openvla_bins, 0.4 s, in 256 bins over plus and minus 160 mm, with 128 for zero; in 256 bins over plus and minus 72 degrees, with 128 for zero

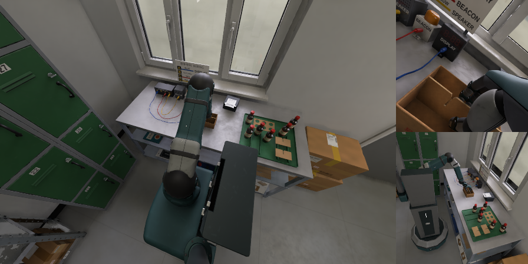R 63 -115 1081, -7 50 86, 35 -80 49, 21, tips 14 32 124, 22 67 124, 3 67 124. Base. Head -72 54. Camera 1606, 0 -58 -81

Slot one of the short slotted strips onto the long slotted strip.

128 121 118 128 128 128 59 128 127 128 128 126 128 128 127 128 128 128 128 128 128
